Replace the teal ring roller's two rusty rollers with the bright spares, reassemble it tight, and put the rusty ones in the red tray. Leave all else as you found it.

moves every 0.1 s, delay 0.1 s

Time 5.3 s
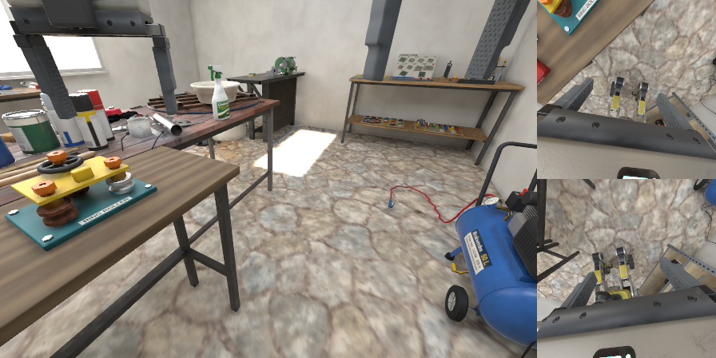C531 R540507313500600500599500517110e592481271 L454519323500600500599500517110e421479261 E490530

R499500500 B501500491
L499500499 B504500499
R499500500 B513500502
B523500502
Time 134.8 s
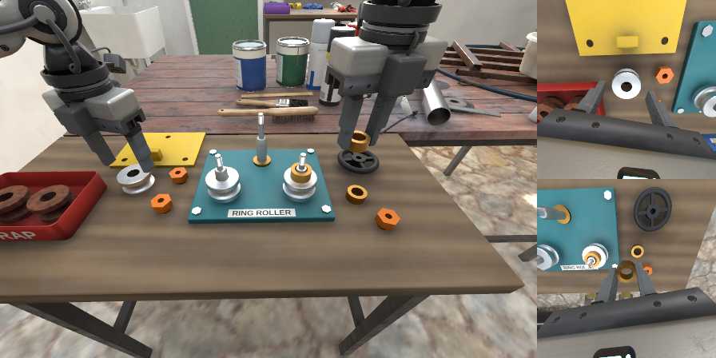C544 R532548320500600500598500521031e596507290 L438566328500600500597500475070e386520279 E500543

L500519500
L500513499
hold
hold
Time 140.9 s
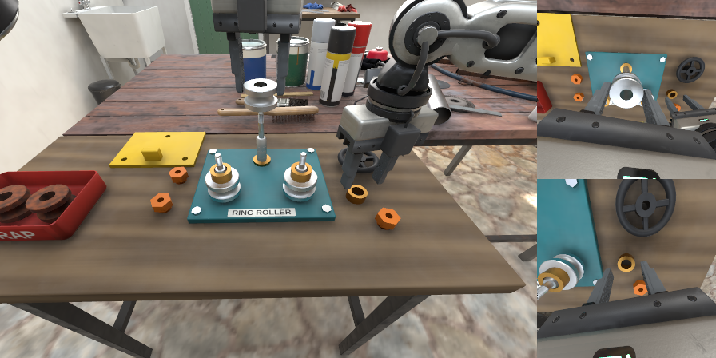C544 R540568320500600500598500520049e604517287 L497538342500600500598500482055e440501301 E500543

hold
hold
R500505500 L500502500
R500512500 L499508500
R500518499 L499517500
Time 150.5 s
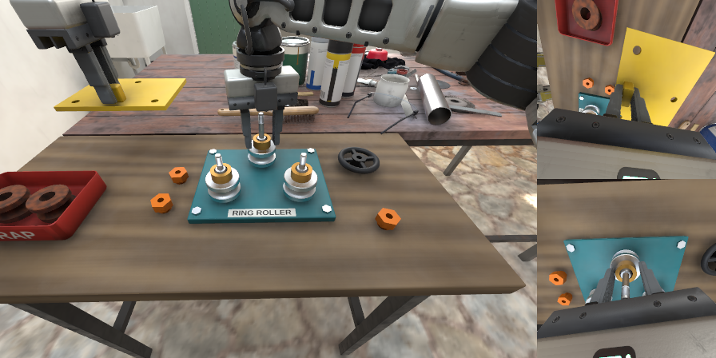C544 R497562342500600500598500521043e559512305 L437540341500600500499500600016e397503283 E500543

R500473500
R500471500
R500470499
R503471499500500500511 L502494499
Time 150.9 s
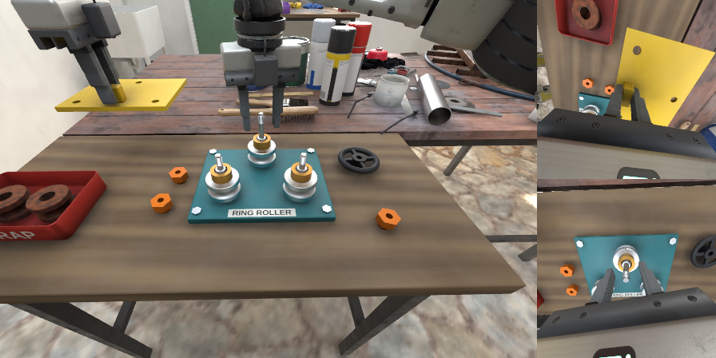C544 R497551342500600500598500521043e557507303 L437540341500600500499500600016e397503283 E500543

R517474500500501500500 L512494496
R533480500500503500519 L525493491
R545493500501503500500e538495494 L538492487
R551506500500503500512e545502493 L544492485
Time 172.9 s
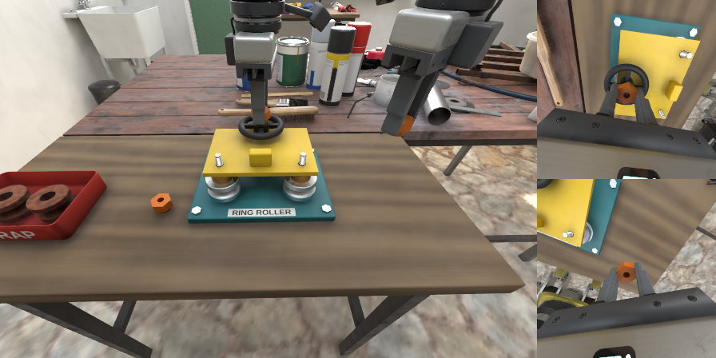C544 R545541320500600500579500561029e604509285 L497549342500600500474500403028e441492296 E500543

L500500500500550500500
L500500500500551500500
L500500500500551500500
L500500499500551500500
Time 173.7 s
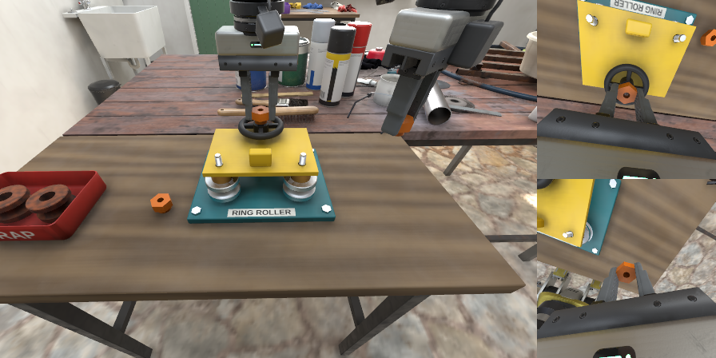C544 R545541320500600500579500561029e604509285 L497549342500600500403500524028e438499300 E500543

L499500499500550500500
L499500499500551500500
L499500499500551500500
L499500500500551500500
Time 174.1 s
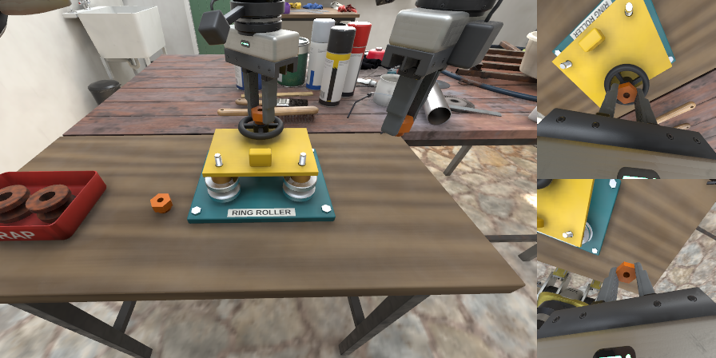C544 R545542320500600500579500561029e604509285 L497549342500600500447500585028e437503302 E500543

L499500500500551500500
L499500500500551500500
L498500500500551500500
L498500500500551500500
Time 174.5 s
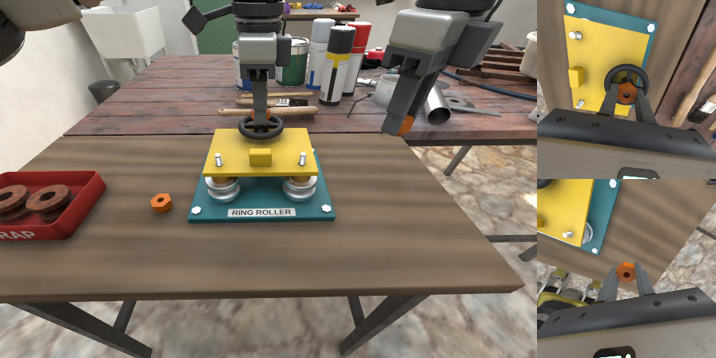C544 R545542320500600500579500561029e604509285 L497549342500600500522500598028e437506303 E500543

L499500500500550500500e500502501
L499500500500550500500
L499500500500551500500
L499500500500551500500
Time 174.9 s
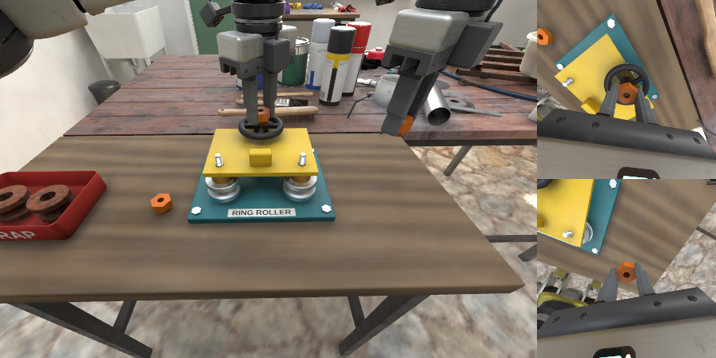C544 R545542320500600500579500561029e604509285 L497549342500600500584500555028e437508304 E500543

L499500501500551500500
L499500501500551500500
L499500501500551500500
L499500501500551500500
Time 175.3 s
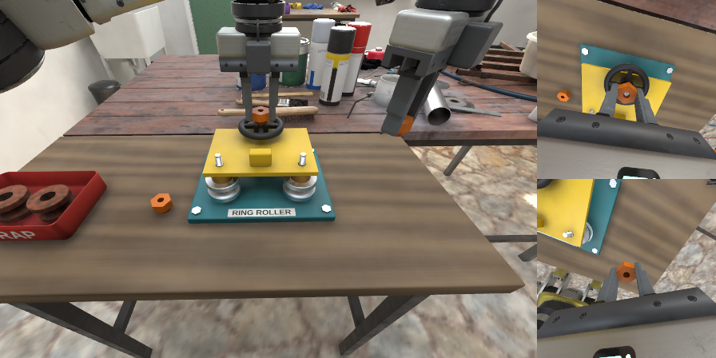C544 R545542320500600500579500561029e604509285 L497549342500600500598500480028e437511305 E500543

L499500501500551500500
L499500501500539500500
L500500501500518500500
hold
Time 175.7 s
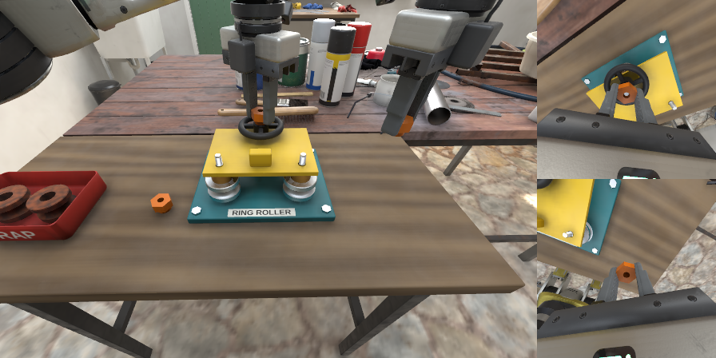C544 R545542320500600500579500561029e604509285 L497549342500600500573500432028e437512305 E500543

hold
L500500500500500500510
hold
hold
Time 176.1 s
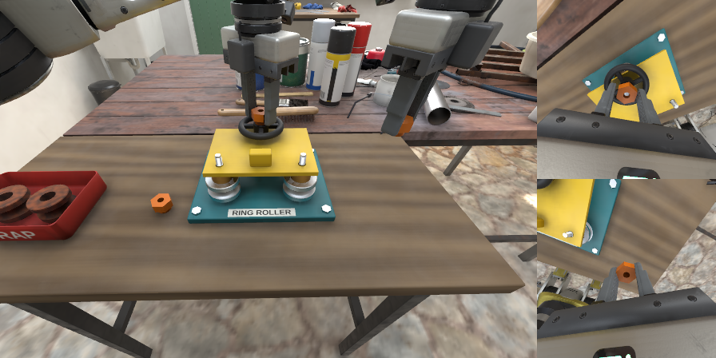C544 R545542320500600500579500561029e604509285 L497549342500600500573500432038e437512305 E500543

L500500500
L500500500500496500500
L500500500500477500500
L500500500500458500500e500493498
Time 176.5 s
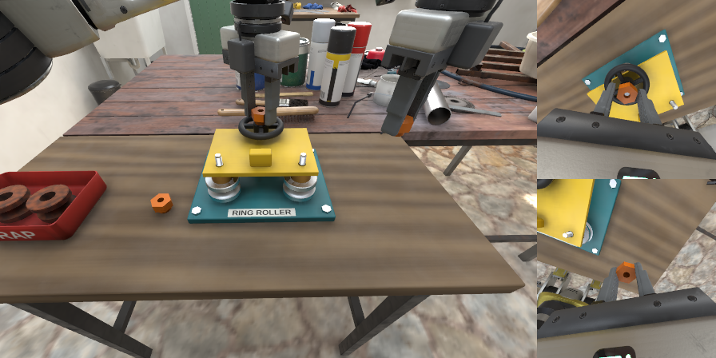C544 R545542320500600500579500561029e604509285 L497549342500600500582500443038e437512305 E500543

L500500500500449500500
L500500500500447500500
L500500500500447499500
L500500500500447500500
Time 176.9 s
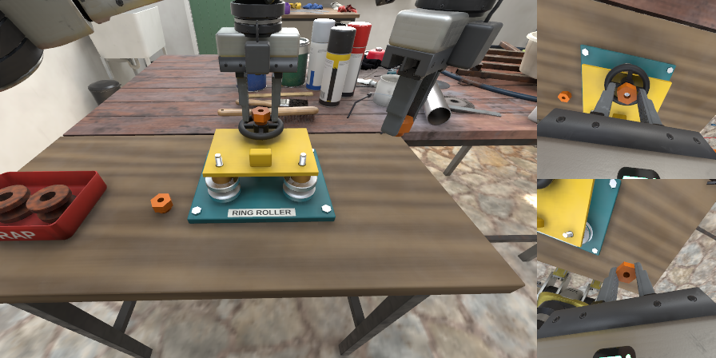C544 R545542320500600500579500561029e604509285 L497549342500600500598500519038e437509304 E500543

L500500500500447500500
L501500500500447500500
L500500500500448500500
L500500500500448500500e501491497
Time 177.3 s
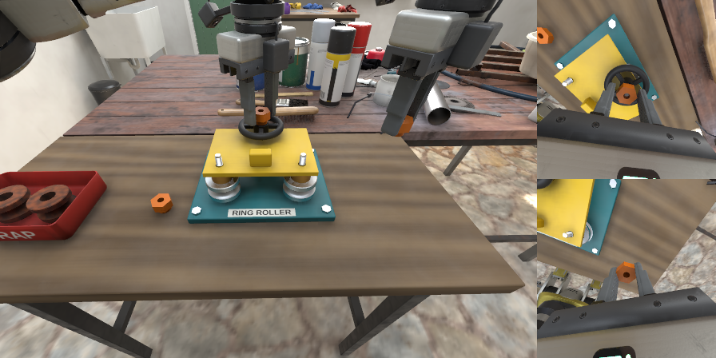C544 R545542320500600500579500561029e604509285 L497549342500600500555500584038e437508304 E500543

L500500500500447500500
L500499500500447500500
L500500500500447500500
L500500500500447500500
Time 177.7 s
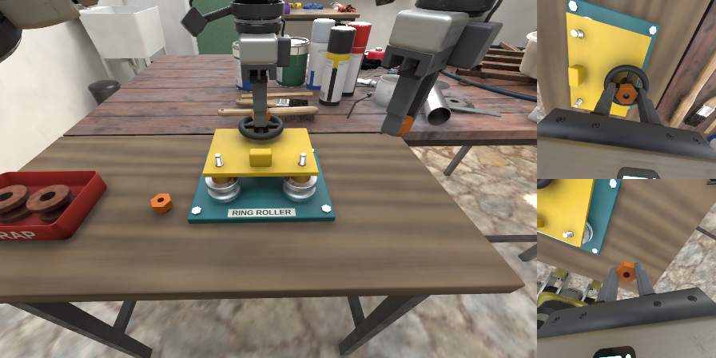C544 R545542320500600500579500561029e604509285 L497549342500600500477500597038e437504302 E500543

L500500500500447500500
L500500500500447500500
L500500500500448500500e502490495
L500500500500448500500
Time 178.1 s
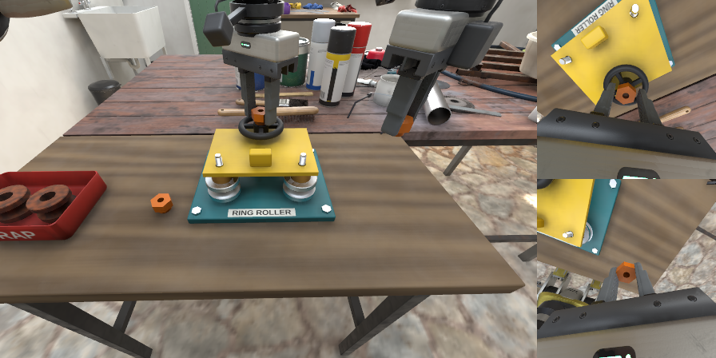C544 R545542320500600500580500561029e604509285 L497549342500600500414500551038e438501301 E500543

L500499500500447500500
L500500500500447500500
L500500500500447501500
L500500500500447500500
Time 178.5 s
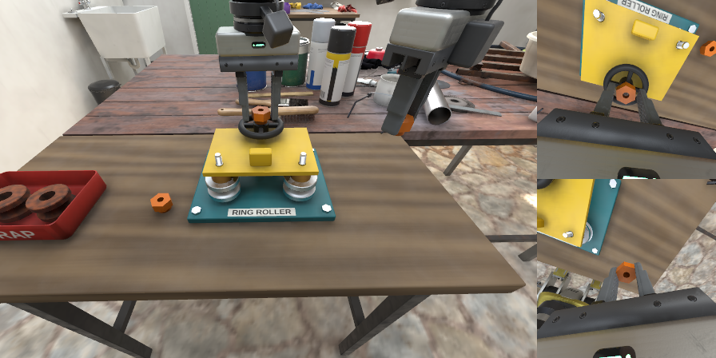C544 R545541320500600500579500561029e604509285 L497549342500600500404500473038e439497299 E500543

L500500500500447500500
L499500499500448500500
L500499500500448500500
L500500500500451500500e506489494
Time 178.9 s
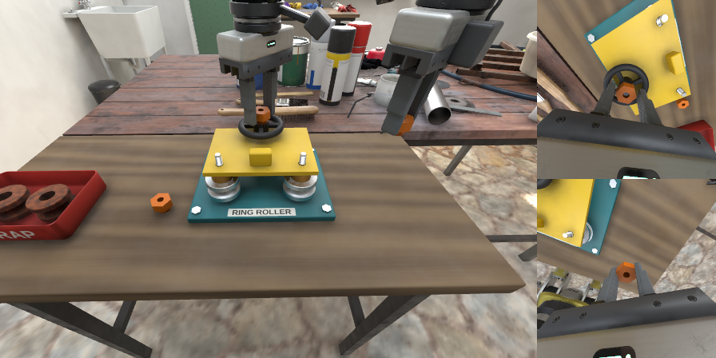C544 R545541320500600500579500561029e604509285 L497549342500600500452500412038e440494297 E500543

L500500500500469500500
L500500500
hold
L500500500500500500461
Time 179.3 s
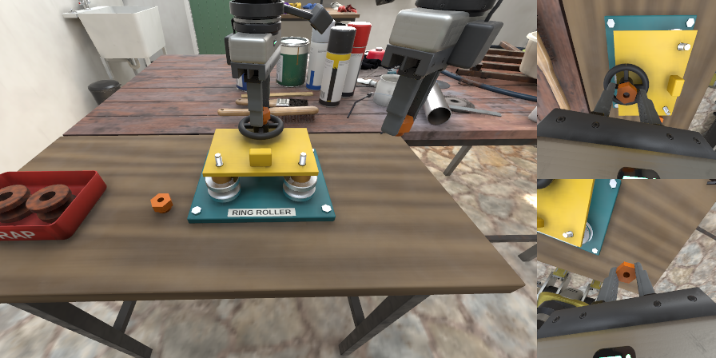C544 R545542320500600500579500561029e604509285 L497549342500600500478500402038e441492296 E500543

hold
hold
hold
L500500500500504500500
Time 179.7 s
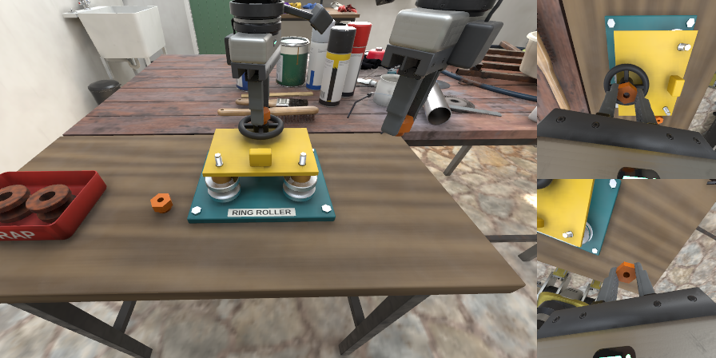C544 R545542320500600500579500561029e604509285 L497549342500600500478500402028e441492296 E500543

L500500500500523500500
L500500500500542500500
L500500500500551500500
L500500499500553500500
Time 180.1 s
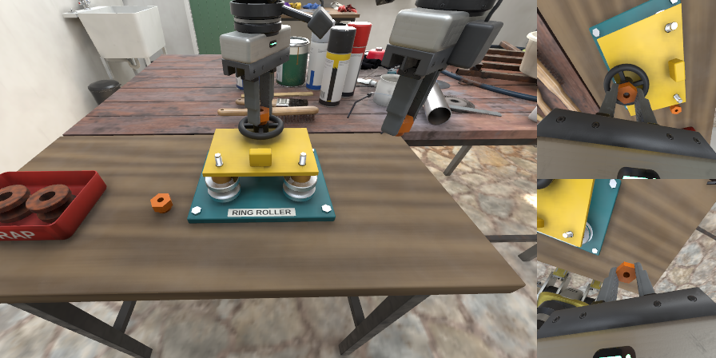C544 R545541320500600500579500561029e604509285 L497549342500600500431500427028e440495298 E500543

L500500499500553500500
L500500499500553500500
L500500499500553500500
L499500499500553500500
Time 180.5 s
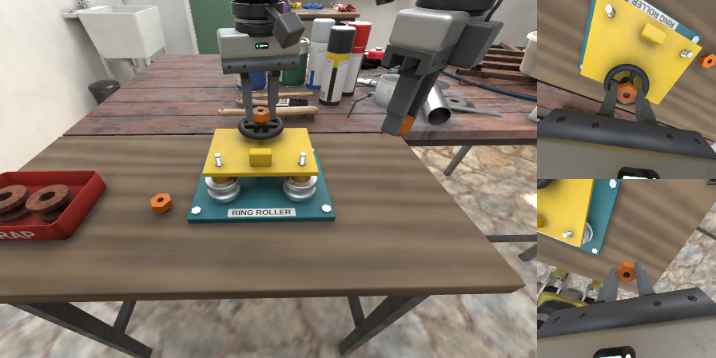C544 R545542320500600500579500561029e604509285 L497549342500600500400500499028e438499300 E500543

L499500499500553500500
L499500499500552500500e498505502
L499500499500552500500
L499500499500553500500
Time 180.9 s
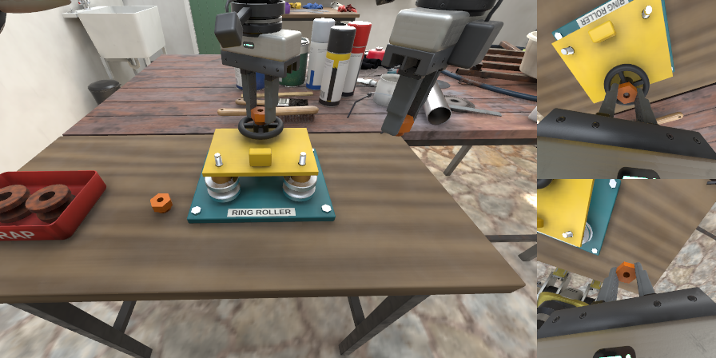C544 R545541320500600500579500561029e604509285 L497549342500600500430500571028e438502301 E500543

L499500499500553500500
L498500499500553500500
L498500500500553500500
L498500500500553500500
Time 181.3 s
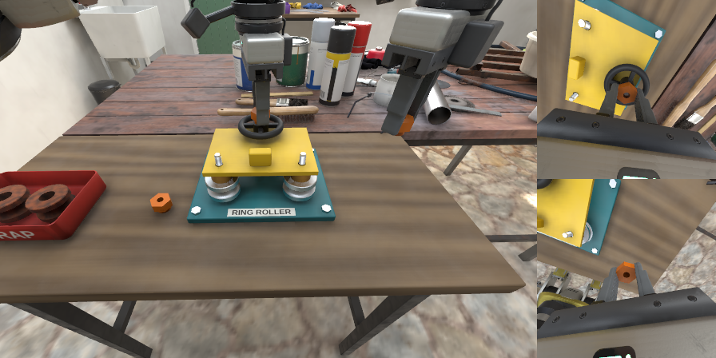C544 R545541320500600500579500561029e604509285 L497549342500600500503500600028e437505303 E500543

L498500500500553500500
L498500500500552500500e498503501
L498500500500552500500
L498500501500553500500
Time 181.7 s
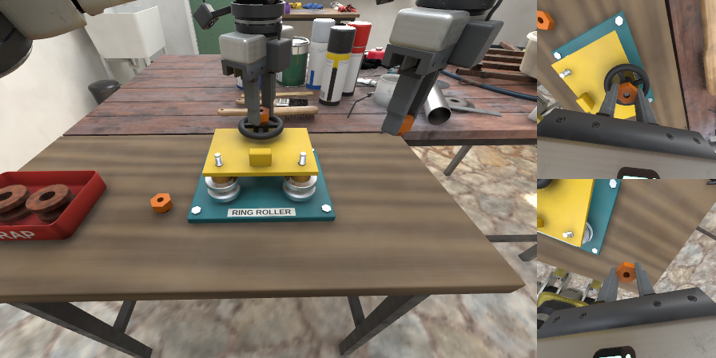C544 R545541320500600500579500561029e604509285 L497550342500600500574500567028e437508304 E500543

L498500501500553500500
L499500501500553500500
L499500501500553500500
L499500501500552500500
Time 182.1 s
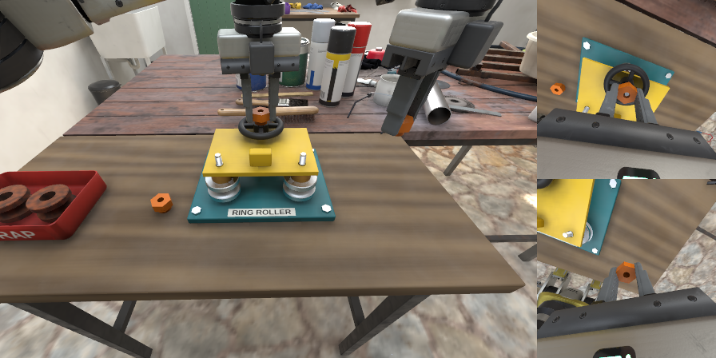C544 R545541320500600500579500561029e604509285 L497550342500600500600500492028e437511305 E500543

L499500501500552500500
L499500501500549500500
L500500501500531500500
hold
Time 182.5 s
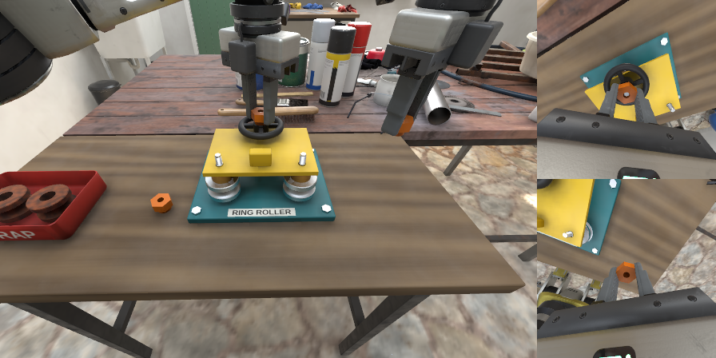C544 R545541320500600500579500561029e604509285 L497550342500600500574500433028e437513305 E500543

hold
L500500501500500500500
hold
hold
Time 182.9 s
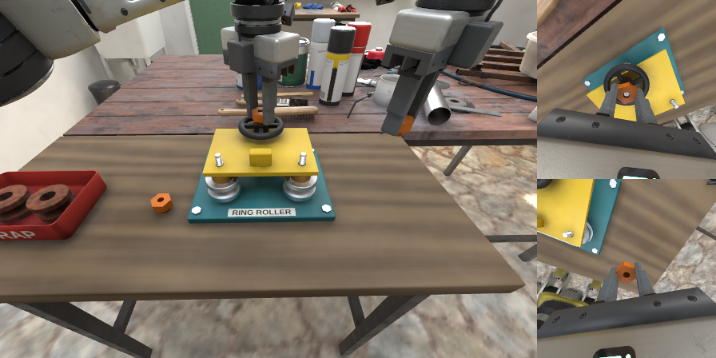C544 R545541320500600500579500561029e604509285 L497550342500600500573500431028e437513305 E500543

L500500501500499500510
hold
hold
hold
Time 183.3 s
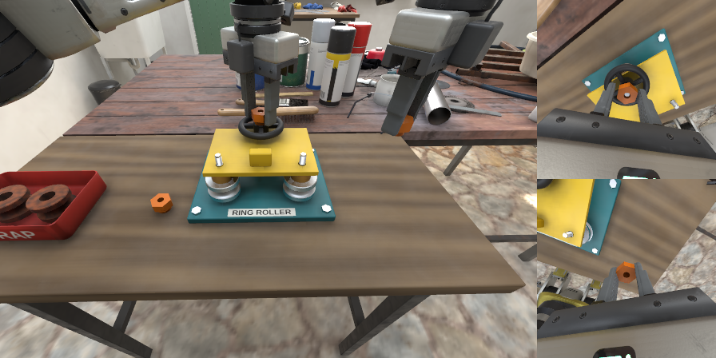C544 R545541320500600500579500561029e604509285 L497550342500600500573500432038e437513305 E500543

L500500499500496500500
L500500500500479500500e499494498
L500500500500460500500
L500499500500452500500
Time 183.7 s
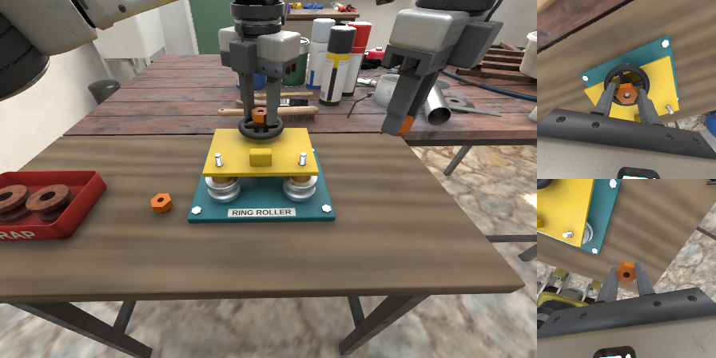C544 R545542320500600500579500561029e604509285 L497550342500600500591500458038e437511305 E500543

L500500500500450500500
L500500500500450500500
L500500500500450500500
L500500500500450500500
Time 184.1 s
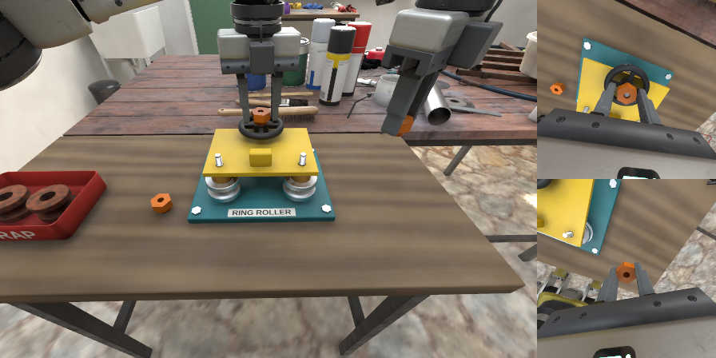C544 R545542320500600500579500561029e604509285 L497550342500600500595500532038e437509304 E500543

L500500500500450500500
L500500500500450500500
L500500500500450500500
L500500500500450500500e500492497
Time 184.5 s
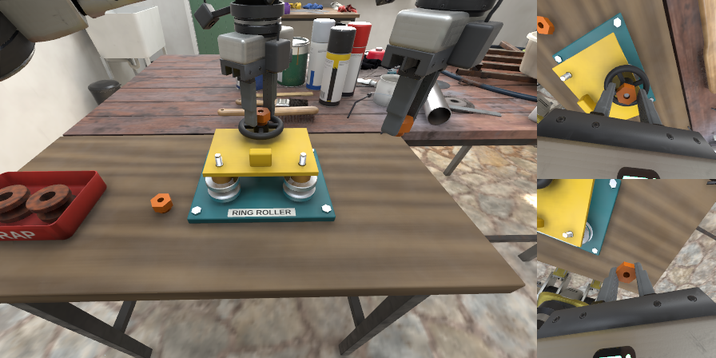C544 R545542320500600500579500561029e604509285 L497550342500600500546500589038e437507304 E500543

L500500500500450500500
L500500500500451500500
L500500500500451500500
L500499500500450500500
